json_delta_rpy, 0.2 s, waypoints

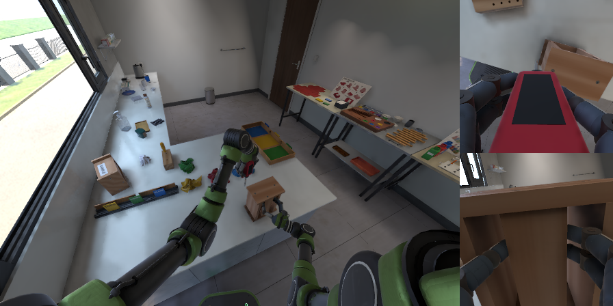R 545 -280 1003, 95 30 0, 30 -95 -1, 53, tips 0 -34 144, 12 36 146, -12 36 146. L 586 -140 1254, -1 1 -100, 48 -88 -1, 35, tips 0 27 144, 12 -26 146, -12 -24 146. Base. Head -6 43. Camera 117 -9 1826, 72 -7 -69, -10 -99 0

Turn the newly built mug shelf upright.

{"right": {"position": {"x": 17.5, "y": -56.7, "z": 0.1}, "rotation": {"roll": 0.0, "pitch": 0.1, "yaw": -2.0}, "grip": 0.30, "thumb": {"thumb_x": 0.0, "thumb_y": 38.4, "thumb_z": -14.1}, "index": {"index_x": 0.0, "index_y": -31.6, "index_z": -9.1}, "middle": {"middle_x": 0.0, "middle_y": -31.8, "middle_z": -9.2}}, "left": {"position": {"x": -1.1, "y": 73.2, "z": -3.8}, "rotation": {"roll": 0.5, "pitch": 0.0, "yaw": 2.5}, "grip": 0.16, "thumb": {"thumb_x": 0.0, "thumb_y": -35.9, "thumb_z": -17.0}, "index": {"index_x": 0.0, "index_y": 29.0, "index_z": -11.3}, "middle": {"middle_x": 0.0, "middle_y": 28.2, "middle_z": -11.1}}, "base": {"forward": 0.0, "left": -0.1, "turn_left": 0.0}}
